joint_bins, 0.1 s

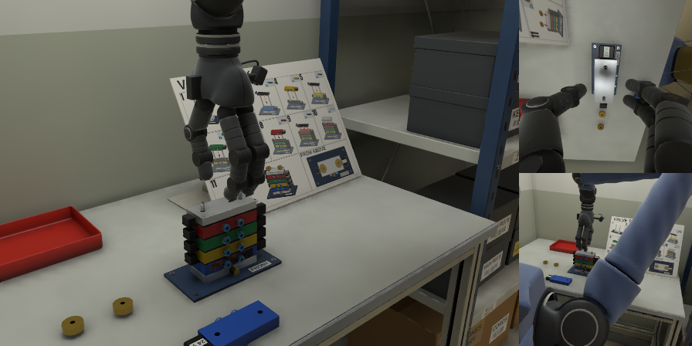R joints 147 30 -122 115 -71 43 -2, 634 -143 164, 0 0 -100, -99 17 0, 65, tips 0 -44 177, 15 43 178, -15 43 178. Torso joints 412. Base. Camera 152 331 427, 61 -71 -36, -76 -65 0

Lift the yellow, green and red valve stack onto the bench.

125 129 128 131 130 124 131 110 128 128 128 128 128 128 128 128 128 128 128 128 128
